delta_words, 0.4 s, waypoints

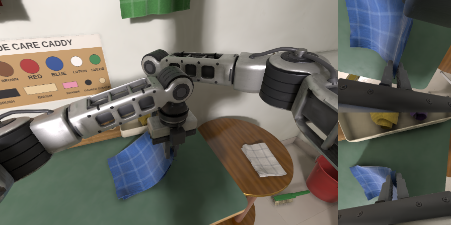R -39 361 413, -3 100 -1, 93 3 36, 10. L 4 361 295, -3 100 -1, 94 3 35, 10. Base. Head -10 37. Camera 1265, 0 60 80, 100 0 0

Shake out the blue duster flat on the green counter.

R right 4 up 51 near 2 cw 9 tipleft 1 close 2 L left 7 up 50 near 4 tipnear 1 cw 9 tipleft 2 close 2 B500500500 E500500
